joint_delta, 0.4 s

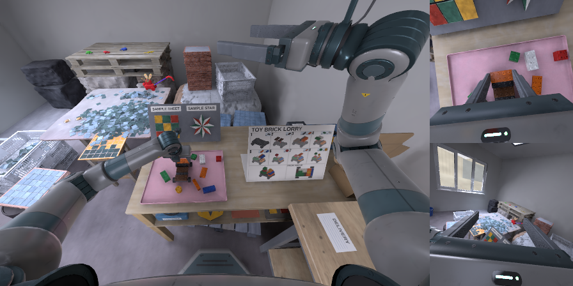R joints 65 30 -19 138 -120 77 28, 550 -61 630, 64 76 -7, 77 -64 9, 128. L joints 45 35 -61 112 -142 93 63, 603 179 65, 35 1 -94, 3 -100 0, 62. Torso joints 808. Head 0 47. Camera 133 0 712, 68 0 -73, 0 -100 0

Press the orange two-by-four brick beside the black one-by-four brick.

R500499499496500499497500 L497498498490504496496490 T499
